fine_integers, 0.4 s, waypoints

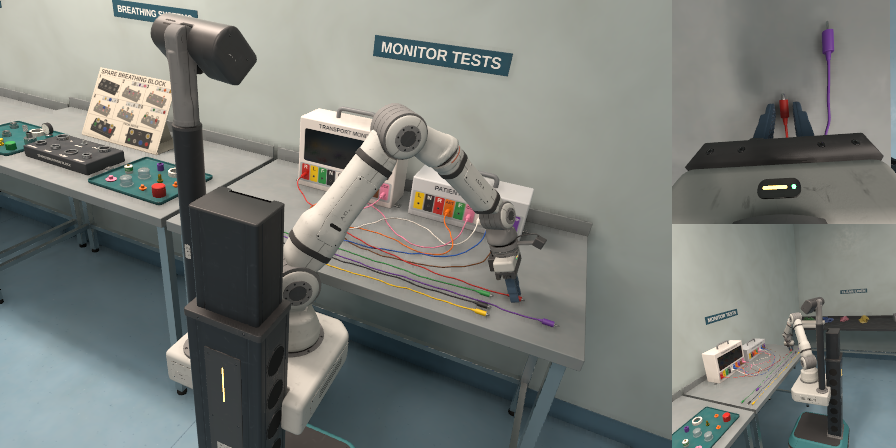R 393 -479 835, -2 -41 -91, -100 4 0, 25. Base. Camera -748 -417 1557, 82 32 -47, 40 -91 7
39332,-47881,83511,19380,-20226,4140,2477,0,0,0

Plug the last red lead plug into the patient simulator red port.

39317,-47866,83401,19368,-20229,4178,0,15,0,1
